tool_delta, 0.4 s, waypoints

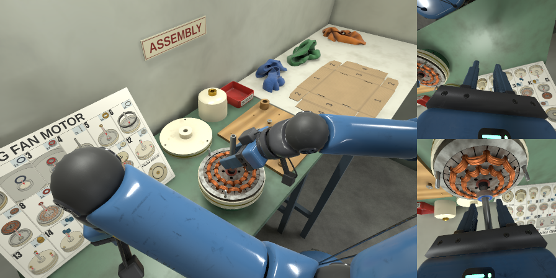R 43 475 410, -57 73 38, -56 0 -83, 44. L -150 442 192, -4 99 14, -96 0 -27, 34. Base. Camera 618, -2 71 71, 100 3 0

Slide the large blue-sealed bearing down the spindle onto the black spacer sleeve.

R500500500500500500478 L500500500 B500500500
